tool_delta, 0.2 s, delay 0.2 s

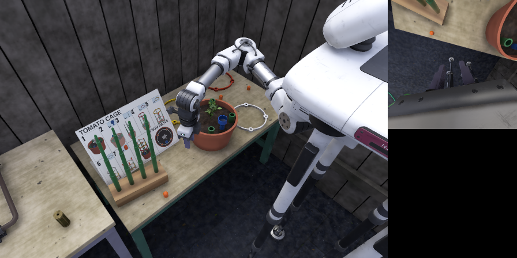R -21 820 665, 1 100 0, 36 -1 93, 34. Base. Camera 1153, 0 74 67, 100 0 0

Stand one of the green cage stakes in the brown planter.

R573486411501506492500 B500500500
